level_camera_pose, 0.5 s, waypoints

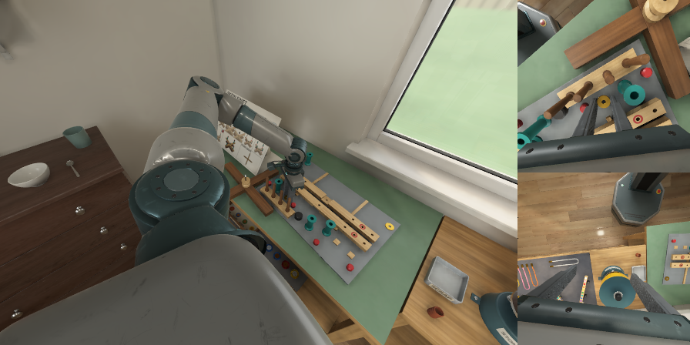R 627 300 -91, 0 100 0, -47 0 88, 128. L 127 671 513, 0 100 0, -26 0 96, 30. Base. Head 62 45. Camera 691, 0 71 70, 100 0 0
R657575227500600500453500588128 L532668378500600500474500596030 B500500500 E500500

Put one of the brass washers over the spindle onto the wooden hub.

L532653378500600500474500597019
